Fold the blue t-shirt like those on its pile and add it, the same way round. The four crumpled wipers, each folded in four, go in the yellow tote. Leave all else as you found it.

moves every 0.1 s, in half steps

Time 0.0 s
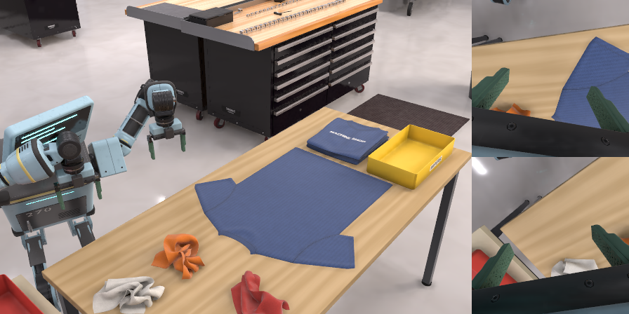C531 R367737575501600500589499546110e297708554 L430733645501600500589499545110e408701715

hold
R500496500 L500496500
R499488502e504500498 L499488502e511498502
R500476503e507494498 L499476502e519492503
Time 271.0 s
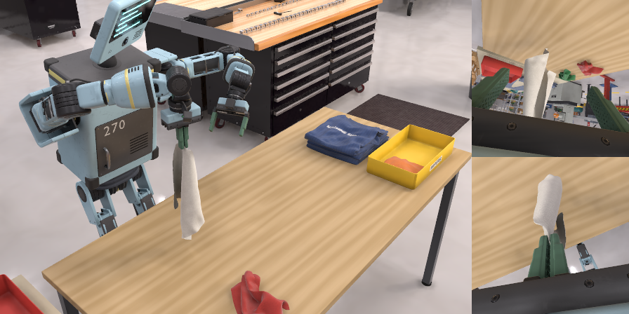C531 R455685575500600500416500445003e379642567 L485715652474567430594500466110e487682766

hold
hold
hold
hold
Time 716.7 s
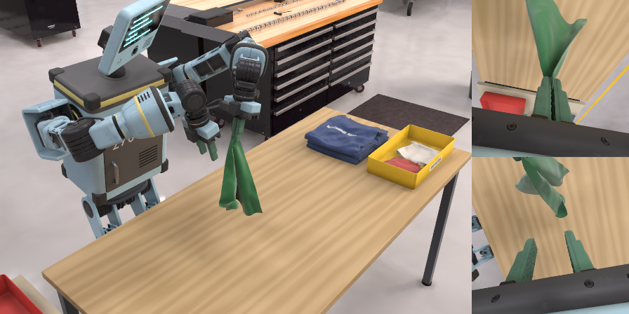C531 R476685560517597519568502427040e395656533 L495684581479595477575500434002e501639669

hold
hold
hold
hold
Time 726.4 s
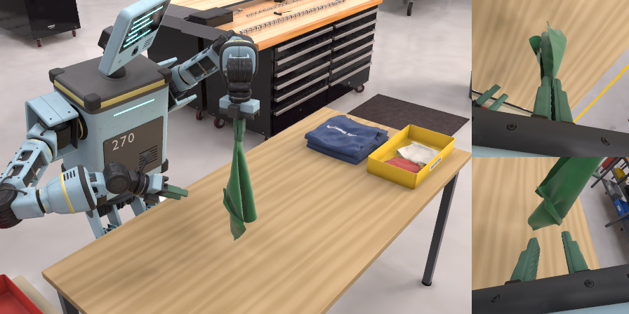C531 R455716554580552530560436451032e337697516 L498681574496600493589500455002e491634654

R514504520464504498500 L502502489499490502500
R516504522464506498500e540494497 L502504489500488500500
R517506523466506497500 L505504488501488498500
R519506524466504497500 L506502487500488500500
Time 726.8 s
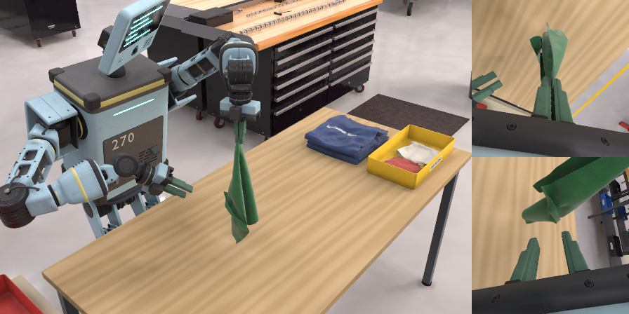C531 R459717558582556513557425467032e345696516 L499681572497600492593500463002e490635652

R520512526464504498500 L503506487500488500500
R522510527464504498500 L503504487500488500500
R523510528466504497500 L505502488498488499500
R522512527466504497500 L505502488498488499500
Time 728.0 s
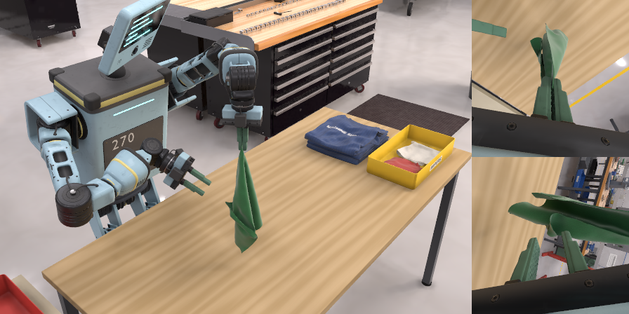C531 R472724573583549473554417513032e382703525 L501683566498600492599500483002e486638644

hold
hold
hold
hold
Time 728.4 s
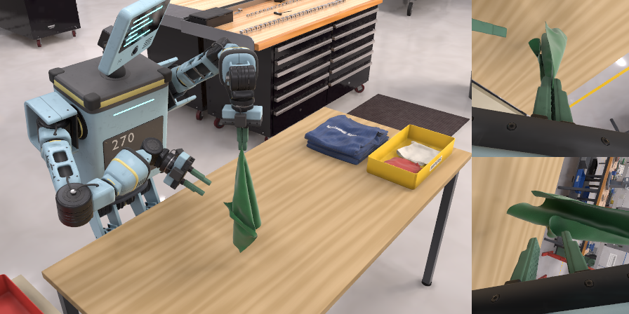C531 R472724573583549473554417513032e382703525 L501683566498600492599500483002e486638644

L500500500
hold
hold
hold
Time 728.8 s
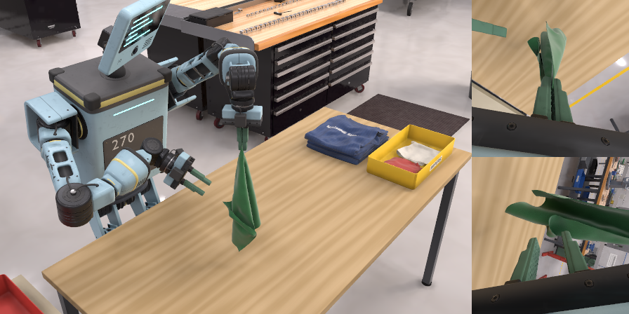C531 R472724573583549473554417513032e382703525 L501683566498600492599500483002e486637644

hold
hold
hold
hold
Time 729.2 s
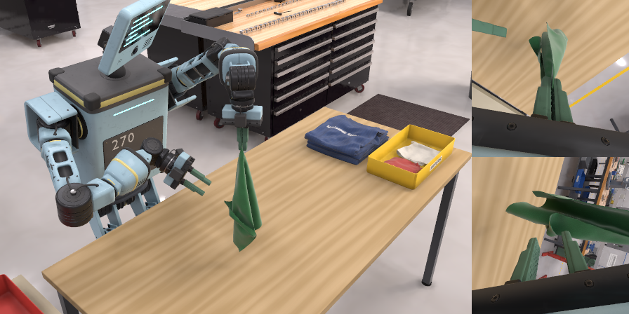C531 R472724573583549473554417513032e382703525 L501683566498600492599500483002e486638644

hold
hold
hold
hold
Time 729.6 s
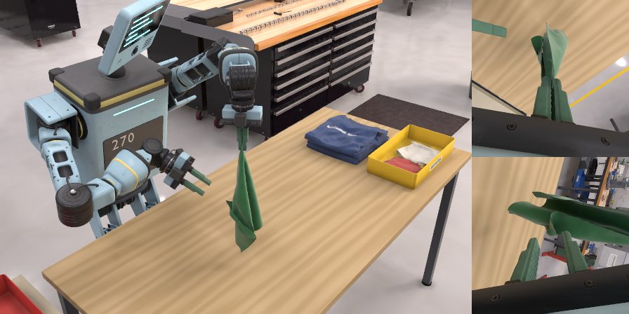C531 R472724573583549473554417513032e382703525 L501683566498600492599500483002e486638644

hold
hold
hold
hold
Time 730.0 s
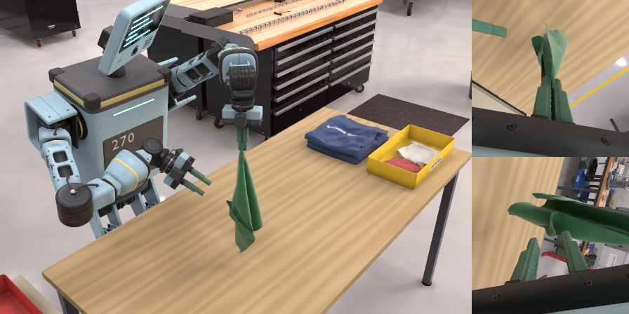C531 R472724573583549473554417513032e382703525 L501683566498600492599500483002e486638644

hold
hold
hold
hold
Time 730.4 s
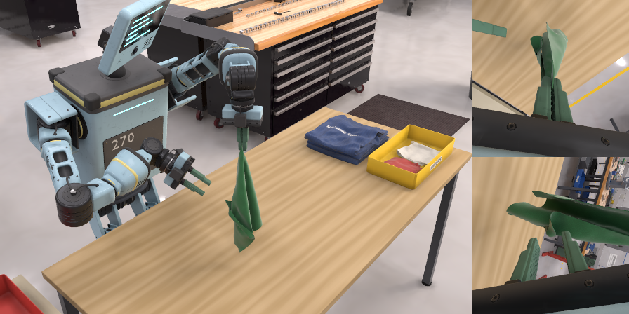C531 R472724573583549473554417513032e382703525 L501683566498600492599500483002e486638644

hold
hold
hold
hold
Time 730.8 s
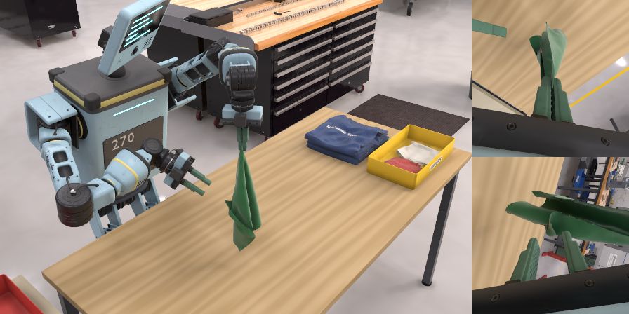C531 R472724573583549473554417513032e382703525 L501683566498600492599500483002e486638644

hold
hold
hold
hold
hold
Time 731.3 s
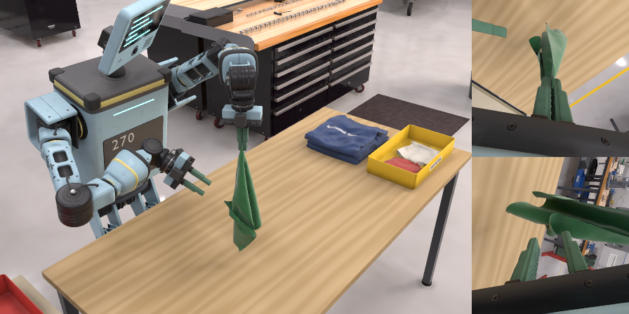C531 R472724573583549473554417513032e382703525 L501683566498600492599500483002e486638644

hold
hold
hold
hold
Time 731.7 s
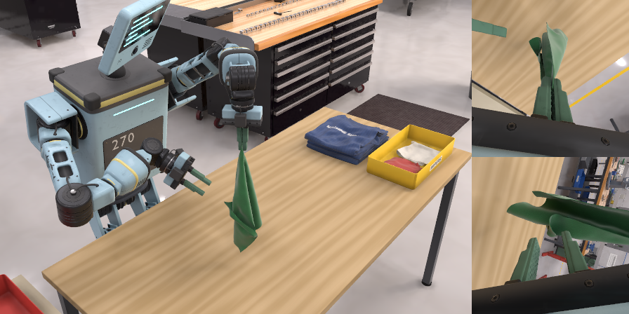C531 R472724573583549473554417513032e382703525 L501683566498600492599500483002e486638644

hold
hold
hold
R507504498500500500494
R517510493e504496501
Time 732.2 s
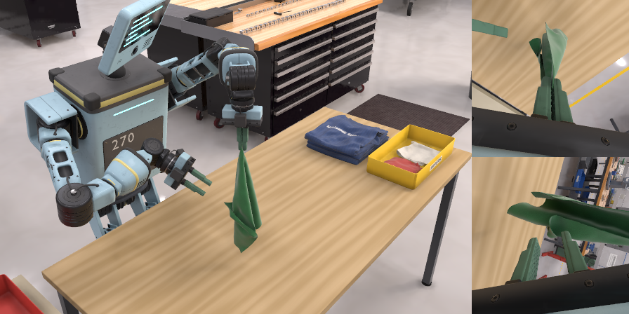C531 R473724572583549473554417513027e382703525 L501683566498600492599500483002e486637644

R525516490
R530516487
R533520487
R534520485
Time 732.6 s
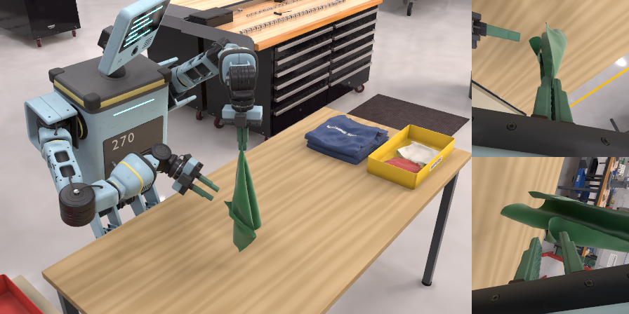C531 R479728569583549473554417513026e383703526 L501683566498600492599500483002e486638644

R530520487502500501500e512496505
R526516491e513488503
R524512491e513488503
R522514493e510490504
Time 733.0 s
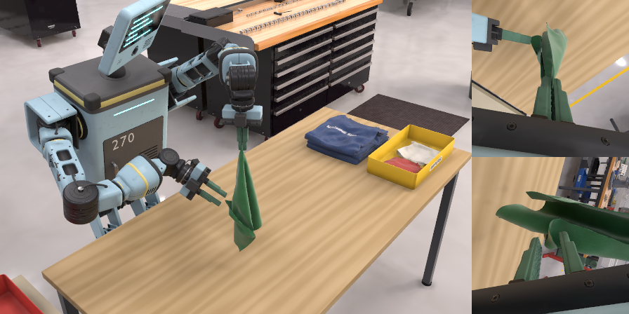C531 R485732567582550473555417512026e386702526 L501683566498600492599500483002e486637644

R522514493e512490505
R522512493e512490505
R518512495e510492504
R512508495e509496502
